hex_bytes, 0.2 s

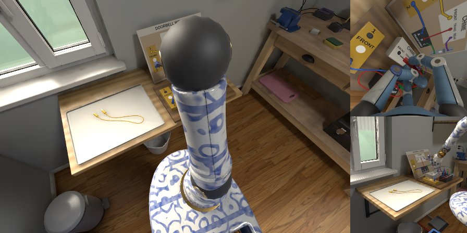R 11 521 612, -1 72 70, 66 -51 54, 17, tips 0 28 102, 11 2 137, -11 2 137. Base. Camera 1538, 0 84 55, 100 0 0

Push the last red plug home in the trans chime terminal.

76A9C592C6947446A2FAD800800800800800800800800800800800800
